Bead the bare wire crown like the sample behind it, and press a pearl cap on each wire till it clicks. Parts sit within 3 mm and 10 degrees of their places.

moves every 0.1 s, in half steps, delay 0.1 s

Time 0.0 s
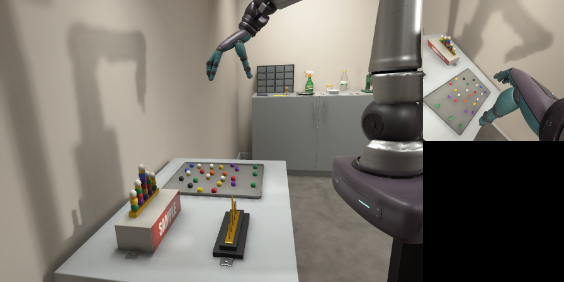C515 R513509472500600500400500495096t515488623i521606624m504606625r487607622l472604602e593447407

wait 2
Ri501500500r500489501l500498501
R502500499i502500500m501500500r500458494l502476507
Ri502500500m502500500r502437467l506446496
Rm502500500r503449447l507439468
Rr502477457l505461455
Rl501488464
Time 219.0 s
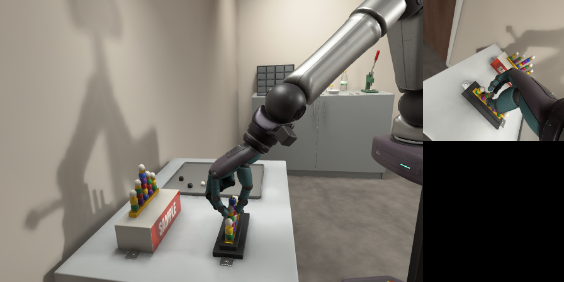C515 R506572381500600500400500495015t515531624i524560625m507561625r490542557l478541551e601470415

R501494502i500501500
R503486501t500499500r500501503l500500503
R504474502r500500502l500500502
R505470504r500500502
hold
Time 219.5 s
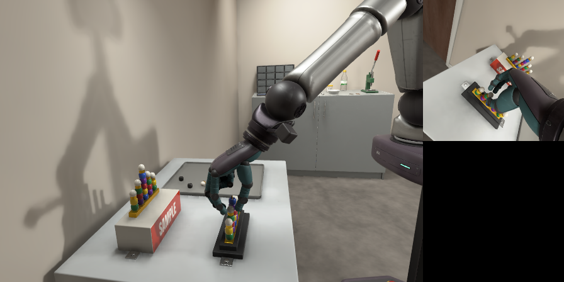C515 R506569381500600500400500495017t515531624i524562625m507563625r490541564l478539558e602468416

Rl501500501
R501498502r500499501
hold
hold
Rt500504500i500496500m500496500
hold
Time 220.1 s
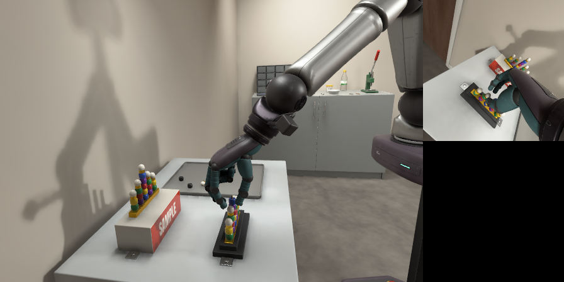C515 R506568382500600500400500495017t515531624i524562625m507562625r490540566l479539559e602468417

R503498501t500504500m500495500
Rt500504500i500496500m500495500
Rt500504500m500495500
Ri500496500m500495500
Rt499504500i500496500m500495500
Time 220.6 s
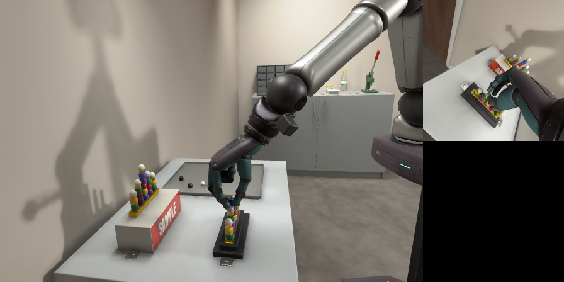C515 R506568381500600500400500495002t516537624i524555625m507554625r490540566l479539559e602468417

Rt499504500i500496500
R501500502t500504500i500496500
R502506503t500501500i499500500
R502512503t501505498i499498499m499497498r500500499l500500499
R504520502t501510497i499496499m499495498r500500497l500500497
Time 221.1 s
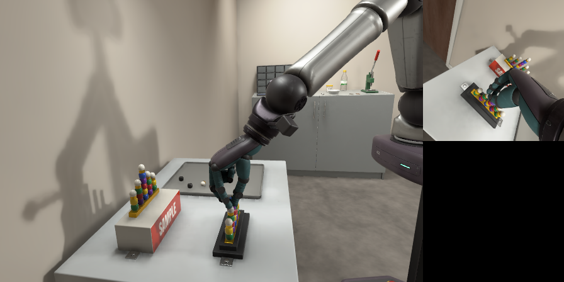C515 R506568382500600500400500495000t515540625i524552625m507550625r490540566l479539559e602468417

R503522501t501508498i499496499m499496499l501500497
R503522501t501507498i499497499r500500497
R503524501m500497499r500500497l501501498
hold
Rr500501498l500501498
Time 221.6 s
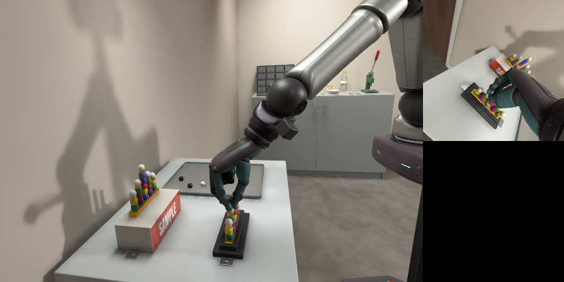C515 R506569382499600500400499495000t515541624i524551625m506548624r490540561l479540555e601469416

hold
hold
R506508501
R506496501
R503490501
R503484501r500501499
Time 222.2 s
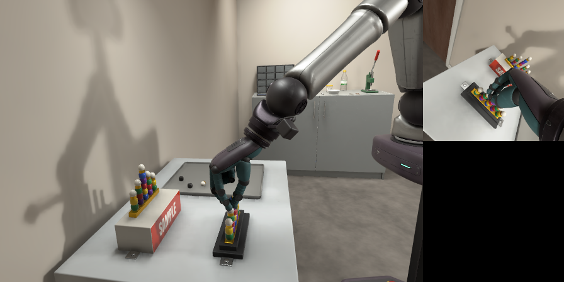C515 R506569382500600500400500495000t515542624i524552625m506549625r490541560l479541554e602468416

Rm500498499
Ri499497499r500501498l500500499
Rt500508497i499496499m500497498r500501498l500501498
Rt501509497m499496498r500501498
Rt501510496i499495498m499496497r500501498l500501498
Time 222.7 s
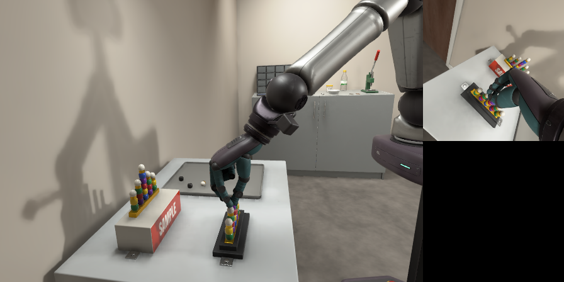C515 R507567381500600500400500495000t515542624i523551625m507549625r490542558l478541553e602468417

Ri499496498m499496498
Rt500504499i500504501m500496498
Rt500485503i501522504m499488483r500500501
Rt498462503i497539503m499488465l500499501
Rt497452499i493545498m500495457r500498506l500499503
Rt500464497i493532495m501505469r500497506l501498507
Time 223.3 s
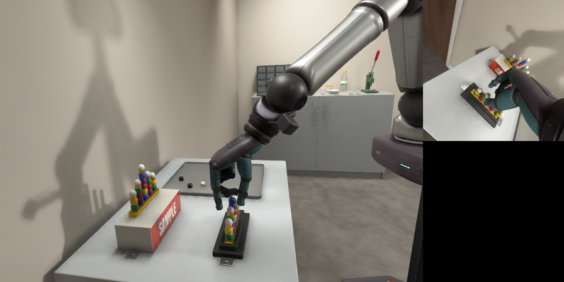C515 R507567382500600500400500495037t514510627i521588629m505537590r490542559l478541552e602468417

Rt501478496i494517495r500498507
Rt501490498m501503495
Rm501501498l500500502
hold
Rt501505501i500495500
Rt500511501i500488500
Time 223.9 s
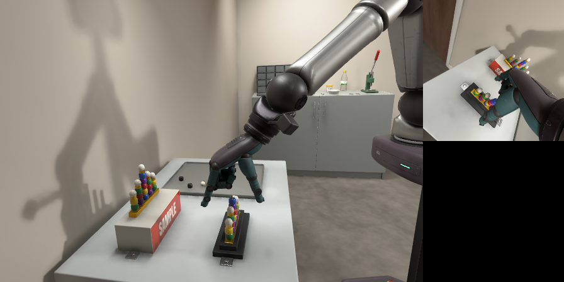C515 R507567382500600500400500495069t515488623i515602625m506543575r490540566l479540559e602468417

Rt500515501i500490500
Rt500513500
Rt500511500i500492499
Rt500512500i500489500
Rt500512500i500489500
